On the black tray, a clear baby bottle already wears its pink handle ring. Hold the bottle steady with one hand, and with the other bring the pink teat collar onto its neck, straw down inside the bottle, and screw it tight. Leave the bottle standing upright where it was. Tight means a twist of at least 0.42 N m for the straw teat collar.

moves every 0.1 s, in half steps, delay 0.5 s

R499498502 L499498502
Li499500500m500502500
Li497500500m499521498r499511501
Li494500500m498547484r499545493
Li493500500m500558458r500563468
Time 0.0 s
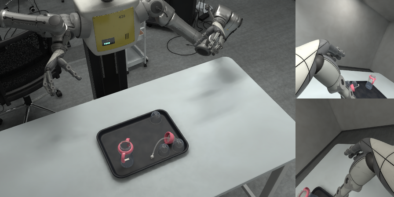C547 R420729487555556438424503435104t509490633i525612635m507613635r489613631e330686546 L565726542428543445459538583104t509510633i525388635m507387635r489387631e587792629

Lm501540454r501552444
Lm502516468r502523451
hold
Lm500501493r500500492
hold
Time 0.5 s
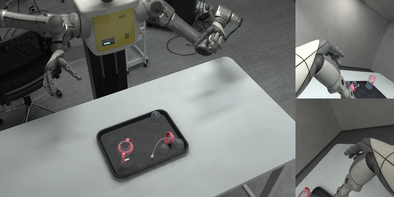C547 R420729487555556438424503435104t509490633i525612635m507613635r489613631e330686546 L565726542428543445459538583088t509510633i520388635m505425626r487419629e587792629

L497498501
L494496500500502504500
L487490499502504512500e502498496
L480484496502508520500e502496494
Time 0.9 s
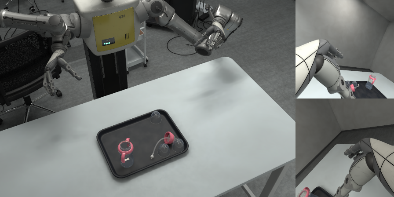C547 R420729487555556438424503435104t509490633i525612635m507613635r489613631e330686546 L565726542428543445459538583073t509510633i517389635m507453585r489457573e587792629

L473480493503510529500e502496490
L468474489506512537500e503496488
L464468487508516544500e504492484
L462462488511520552500e502492484
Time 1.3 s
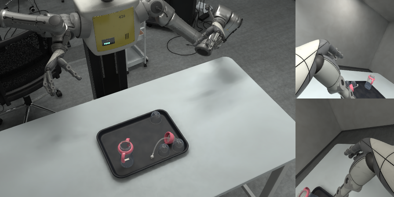C547 R421729487555556438424503435104t509490633i525612635m507613635r489613631e330686546 L564725541427541446459536583073t509510633i517389635m506453581r489457572e587792629

L460458488516522561500e503492482
L460454486522524568500e504490480
L463450485526528572500e505490478
L468446484530532578500e506486476
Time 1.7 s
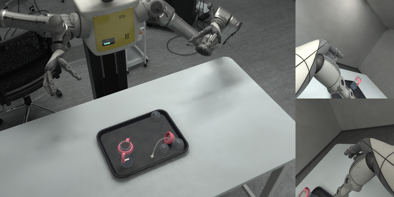C547 R421729487555556438424503435104t509490633i525612635m507613635r489613631e330686546 L557720539415524454459523588073t509510633i517389635m506453581r489457572e587790627

L474446480537534583500e506486476
L480446474546536588500e506484476
L487450469554538590500e506482474
L495458461559542592500e508482475
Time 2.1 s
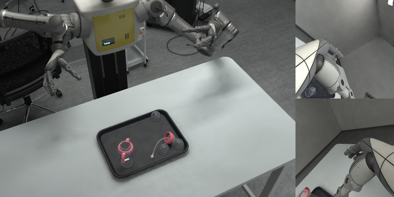C547 R421729487555556438424503435104t509490633i525612635m507613635r489613631e330686546 L548709537405486470471492595073t509510633i517389635m506453581r489457572e589788624

L498470452565544594500e507480477
L501482440570546596500e507478477
L502498432575546596500
L503514425581546597500
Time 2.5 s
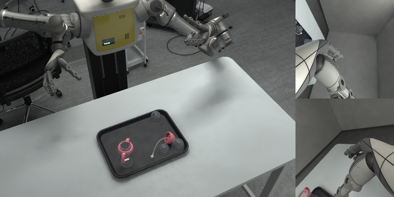C547 R420729487555556438424503435104t509490633i525612635m507613635r489613631e330685546 L544695531425437481515456589073t509510633i517389635m506453581r489457572e590784618

L500530422584544596500
R498498504 L495546418586542596500
L492562421588540595500
L488574426588536595500
